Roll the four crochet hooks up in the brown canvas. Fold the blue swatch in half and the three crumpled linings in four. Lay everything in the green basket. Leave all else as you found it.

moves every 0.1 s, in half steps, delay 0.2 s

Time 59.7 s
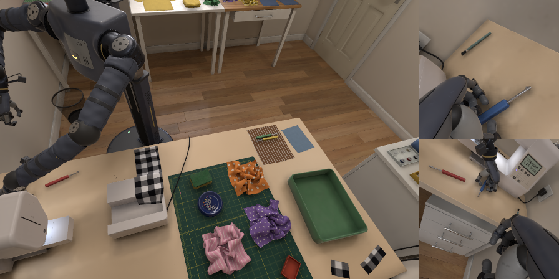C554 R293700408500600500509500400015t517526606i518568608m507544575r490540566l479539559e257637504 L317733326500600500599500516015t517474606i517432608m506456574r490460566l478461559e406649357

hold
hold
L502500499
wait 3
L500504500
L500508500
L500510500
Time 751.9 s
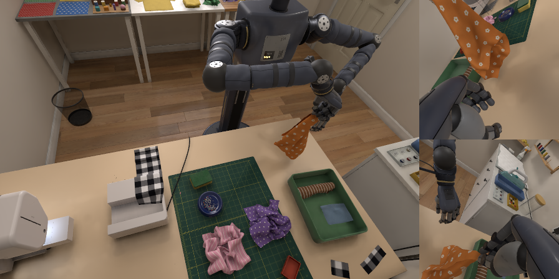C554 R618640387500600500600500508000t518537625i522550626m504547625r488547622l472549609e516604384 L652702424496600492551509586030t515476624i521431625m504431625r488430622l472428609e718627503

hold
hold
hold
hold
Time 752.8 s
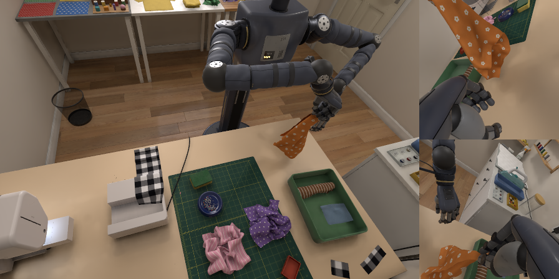C554 R618640386500600500600500506000t518537625i522550626m504547625r488547622l472549609e516604384 L652701424497600492552509585030t515476624i521431625m504431625r488430622l472428609e718627503

R498500496501522502500 L486492494492510493500
R498500496501524502500e493480504 L485490492492512493500
R497502495501526502500 L483490493492512493500
R499500494501526502500 L484490495493512490500
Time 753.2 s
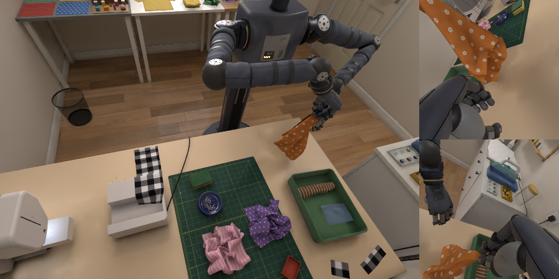C554 R618640386499600501600502490000t518537625i522550626m504547625r488547622l472549609e515601385 L649700422501599486558511581030t515476624i521431625m504431625r488430622l472428609e718629501

R499500494502526504500 L483490493493514490500
R497500495502526504500 L483492493491514491500
R497502495501526502500 L483492493491512491500
R498502496501526502500 L484490495491512491500
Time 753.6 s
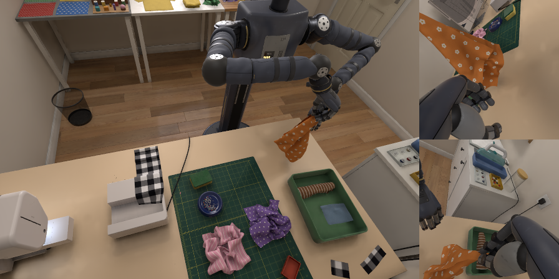C554 R617640384497600503596504471000t517537625i522550626m503547625r488547622l472549609e515598385 L646698421506598480567511574030t515476624i521431625m504431625r488430622l472428609e718630498

R500500496501526502500 L486490494491512491500
R499500494501526502500 L483492493491514491500
R497502495502528504500 L483492493492514493500
R497502495502528504500 L483492493491512491500
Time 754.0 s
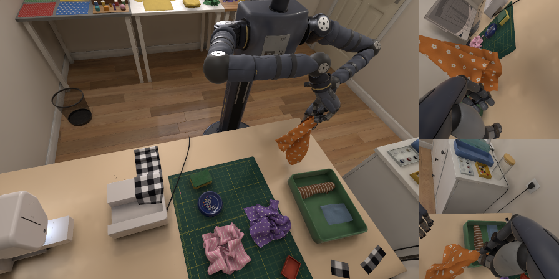C554 R617640383497600504588505453000t517537625i522550626m503547625r488547622l472549609e517596386 L643696419510596473574511566030t515476624i521431625m504431625r488430622l472428609e717632495

R497502495501526502500e511482503 L486492494491512491500
R500500496501526502500 L484490495491514491500
R498500496502526504500 L484490495491514491500
R499500494500526504500 L483490493491512491500
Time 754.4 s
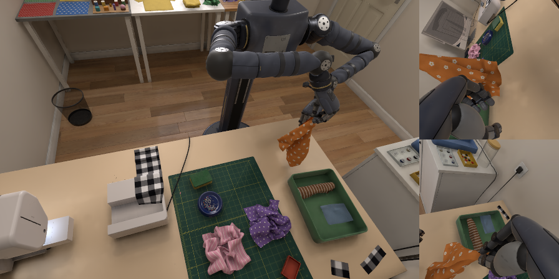C554 R617641382496600506578507438000t517537625i522550625m503547625r488547622l472549609e518594386 L640694418512593466580511559030t515476624i521431625m504431625r488430622l472428609e717633493

R499502494499526503500 L483492493492512493500
R497502495501526502500 L483492493492514493500
R497502495501526502500 L486492494493514490500
R497502495502526504500 L484492495493512490500
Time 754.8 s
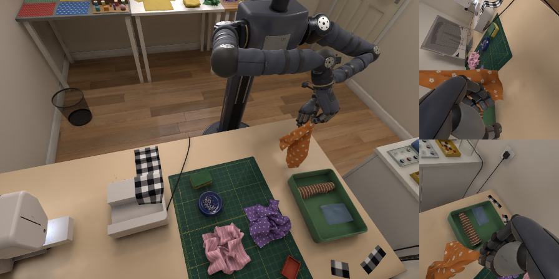C554 R616641381495600508563509423000t517536625i522550625m503548625r488547622l472549609e522591386 L636692416514590458587509549030t515476624i521431625m504431625r488430622l472428609e716635489

R497502495502526504500 L485492492491512491500
R499500494501526502500 L485490492491512491500e499498480
R499500494501526502500 L484490495491514491500
R497502495502526504500 L484492495491514491500
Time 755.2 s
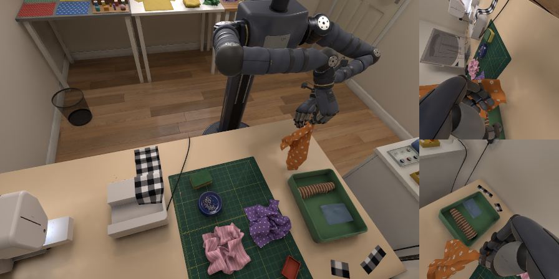C554 R616641380495599510546511412000t516536625i522550625m503548625r488547622l472549609e525589387 L633690414516586451591506540030t515476624i521431625m504431625r488430622l472428609e715636485

R497502495502526504500 L484492495492512493500
R498500496501526502500 L486492494492512493500
R498500496501522502500e516486505 L487492493492512493500
R498502496501518502500 L488494495494510492500
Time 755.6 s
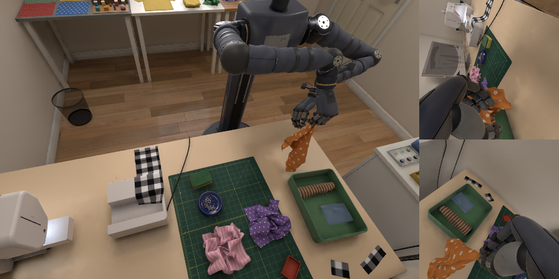C554 R615642379496599512528513405000t516536625i522550625m503548625r488547622l472549609e529588387 L629688412516581444595503531030t515476624i521431625m504431625r488430622l472428609e715636482

R498500496501514502500 L489496497495506496500
R499500498501510502500 L495496498496504497500
L497498499
R500500500500502500500
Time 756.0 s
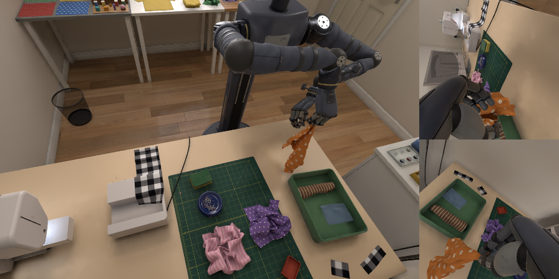C554 R615642378496599514517514402000t516536625i522550625m503548625r488547622l472549609e532586387 L627687411516578440597500526030t515476624i521431625m504431625r488430622l472428609e714637480

hold
hold
hold
hold
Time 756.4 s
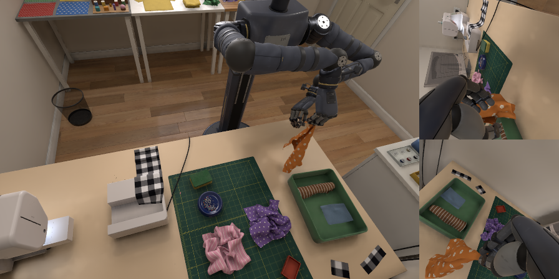C554 R615642378496599514516514402000t516536625i522550625m503548625r488547622l472549609e532586387 L627687411516578440597500525030t515476624i521431625m504431625r488430622l472428609e714637479

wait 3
L500500496499502498500t500497499i500501500r500501500l500501500
L502500490498504496500t500492499i500503500m500501500
L501500484497506495500t500497500i500501500m500501500
L501500479496510493500t500494499i500503500m500502500
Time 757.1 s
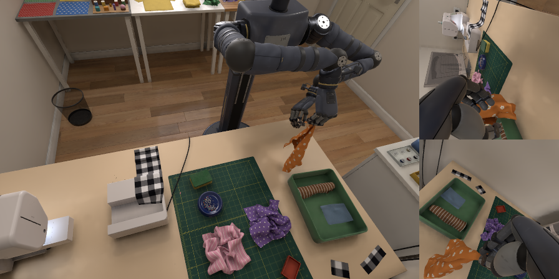C554 R615642378496599514516514402000t516536625i522550625m503548625r488547622l472549609e532586387 L627687411516578439597499525029t515475624i521431625m504431625r488430622l472428609e714636479

L502500474496512488500t500504500i500499500m500501500
L502500470495512487500
L503502467494512488500t500505501
L501502468494514488500
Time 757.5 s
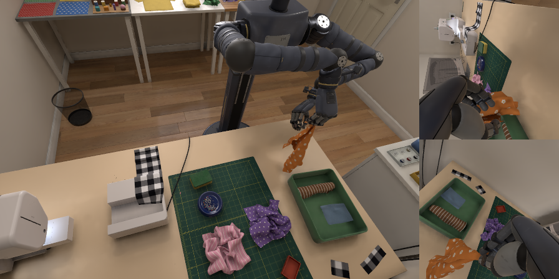C554 R615642378496599514516514402000t516536625i522550625m503548625r488547622l472549609e532586387 L628687406517575436598493517024t515471624i521433625m504432625r488431622l472429609e713635474

L501500468494514488500
L501500468494514489500
L503500471496512488500
L501500477497510490500
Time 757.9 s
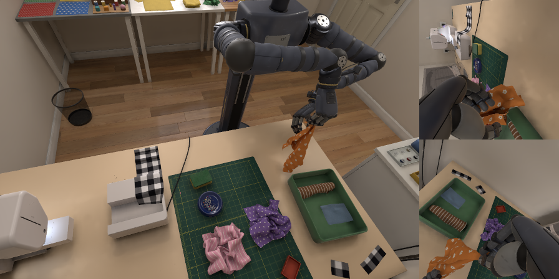C554 R615642378496599514516514402000t516536625i522550625m503548625r488547622l472549609e532586387 L628687398517570431598485508028t515475624i521432625m504432625r488431622l472429609e712632468

L502500483496506493500
L501500488498504496500
L500500496499502498500
hold
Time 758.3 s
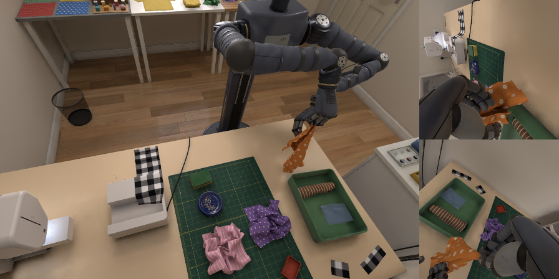C554 R615642378496599514516514402000t516536625i522550625m503548625r488547622l472549609e532586387 L628687394516567428598479502028t515475624i521432625m504432625r488431622l472429609e711631465

L500500500
hold
hold
hold
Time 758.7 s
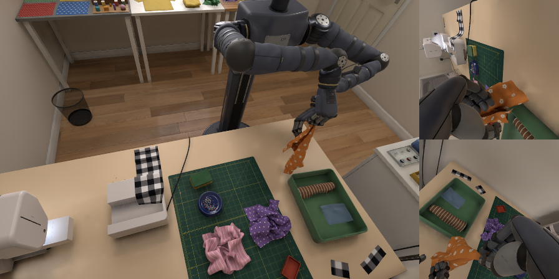C554 R615642378496599514516514402000t516536625i522550625m503548625r488547622l472549609e532586387 L628687393516567428598478502028t515475624i521432625m504432625r488431622l472429609e711631465

hold
hold
hold
hold
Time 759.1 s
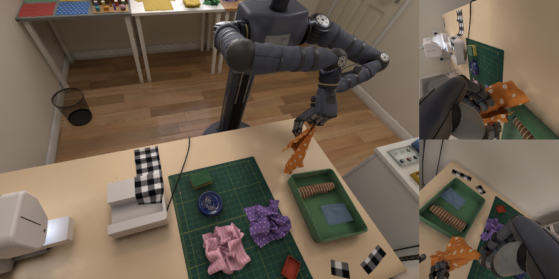C554 R615642378496599514516514402000t516536625i522550625m503548625r488547622l472549609e532586387 L628687393516567428598478502028t515475624i521432625m504432625r488431622l472429609e711631465

hold
hold
hold
hold
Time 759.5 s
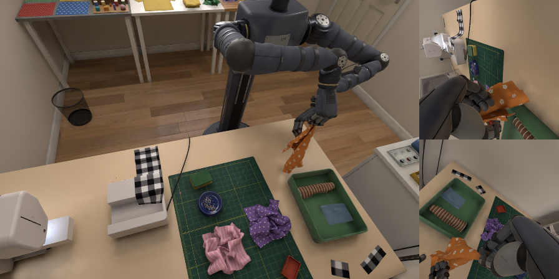C554 R615642378496599514516514402000t516536625i522550625m503548625r488547622l472549609e532586387 L628687393516567428598478502028t515475624i521432625m504432625r488431622l472429609e711631465

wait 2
L500502500
L499504498
L498508496
L498512496
L499514494
